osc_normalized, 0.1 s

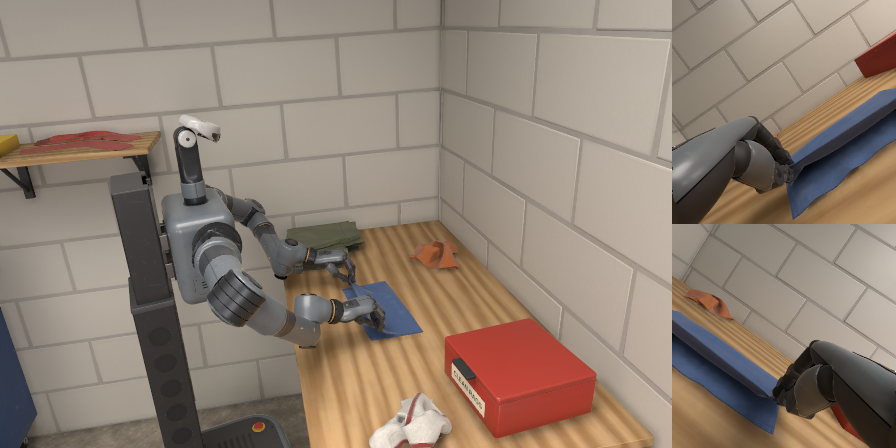R 445 -296 45, 53 3 -85, 84 -9 53, 0, tips 13 43 122, 23 47 124, 6 51 126, -13 47 121. L 488 -24 45, 48 -22 -85, -83 21 -52, 0, tips 17 -40 124, 24 -52 125, 6 -47 124, -13 -48 121. Base. Camera -79 -1425 844, 33 87 -37, 92 -38 -6

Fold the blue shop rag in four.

[-0.028, -0.001, -0.032, -0.005, -0.024, 0.000, 1.00, 0.000, 0.000, 0.000, 0.000, 0.000, 0.000, 0.000, 0.000, 0.000, 0.000, 0.000, 0.000, -0.025, 0.007, -0.032, 0.001, -0.034, 0.000, 1.00, 0.000, 0.000, 0.000, 0.000, 0.000, 0.000, 0.000, 0.000, 0.000, 0.000, 0.000, 0.000, 0.000, 0.000, 0.000]
